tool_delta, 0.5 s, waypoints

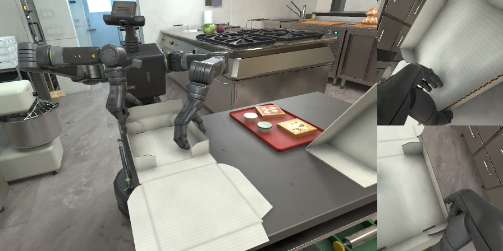R -217 351 762, 34 89 31, -41 44 -80, 70, tips 15 -9 123, 13 108 123, 6 44 74, -10 40 66, -22 39 60. L -6 405 678, 31 93 -17, 88 -22 41, 53, tips 15 -12 124, 19 -76 124, 4 -83 125, -12 -81 121, -28 -83 109. Base. Camera 1279, -3 46 89, 100 6 0

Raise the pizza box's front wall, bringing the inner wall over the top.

R528528498491496487487t502501500i504496502m500500500r500500500l500500500 L504497509498501501506t500500500i502490501m500499500r500500500l500500500 B500500500
